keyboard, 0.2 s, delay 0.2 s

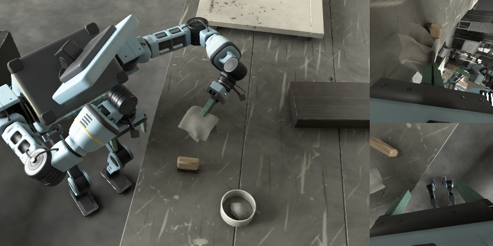R -179 1142 779, 0 100 0, -77 0 -63, 110. L 85 1209 939, -57 49 -66, -32 -87 -37, 2. Camera 1347, 1 80 59, 100 -1 0

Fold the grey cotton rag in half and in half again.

L> d12 f15 w10 k1 x2
